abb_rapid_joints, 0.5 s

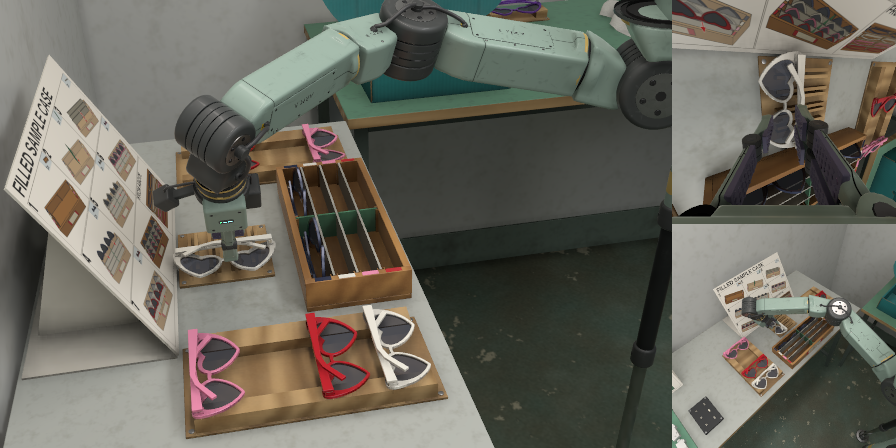R joints 1 104 -102 61 -93 106 42, 823 206 70, 11 -46 -88, 22 -85 48, 26. Torso joints 618. Base. Camera 582 1171 693, 8 -85 -52, -100 -7 -3
MoveAbsJ [0.5,104.0,-102.1,60.9,-92.6,106.4,41.8], vmax, fine, tool0;
g_MoveTo 25.8;
Set_torso [618.1];
Set_base [0.0,0.0,0.0];

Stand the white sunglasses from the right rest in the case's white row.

MoveAbsJ [-11.1,107.1,-115.1,58.9,-89.3,110.4,46.9], vmax, fine, tool0;
g_MoveTo 22.5;
Set_base [-0.1,0.2,0.0];
